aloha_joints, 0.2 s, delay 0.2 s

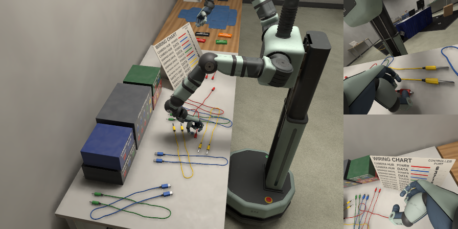R joints 151 14 -43 94 -65 -40 64, 477 -308 1148, -11 84 -53, 65 -34 -68, 14, tips 14 20 91, 14 58 92, 5 37 62, -8 34 56. L joints 103 7 -12 73 -30 -70 -121, 401 282 833, -25 29 -92, 77 63 -1, 14, tips 14 -20 91, 14 -58 91, 6 -37 62, -8 -34 55. Torso joints 761. Base. Camera 280 1350 1867, 17 -74 -65, -98 -22 -1
[1.790, 0.114, -0.208, 1.282, -0.529, -1.220, -2.117, 0.18, 0.014, -0.020, 0.091, 0.014, -0.058, 0.091, 0.006, -0.037, 0.062, -0.008, -0.034, 0.055, 2.633, 0.241, -0.753, 1.633, -1.139, -0.707, 1.116, 0.18, 0.014, 0.020, 0.091, 0.014, 0.058, 0.092, 0.005, 0.037, 0.062, -0.008, 0.034, 0.056, 0.761, 0.000, 0.000, 0.000]

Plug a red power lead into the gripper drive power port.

[1.894, 0.106, -0.228, 1.362, -0.550, -1.247, -2.107, 0.17, 0.014, -0.020, 0.091, 0.014, -0.058, 0.091, 0.006, -0.037, 0.063, -0.008, -0.034, 0.056, 2.633, 0.241, -0.752, 1.632, -1.139, -0.707, 1.117, 0.18, 0.014, 0.021, 0.091, 0.014, 0.058, 0.092, 0.006, 0.036, 0.063, -0.008, 0.034, 0.056, 0.761, 0.000, 0.000, 0.000]
